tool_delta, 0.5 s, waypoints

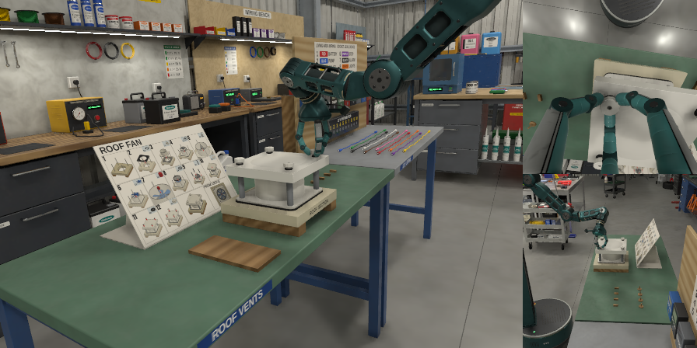R 149 242 1152, 0 100 1, -82 1 -57, 23, tips 0 -20 152, 16 9 151, -18 10 152. Base. Camera 1233, -2 26 97, 100 6 0

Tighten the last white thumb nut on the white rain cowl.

R499499499500500446507t500497500i502502501m497501501 B500500500
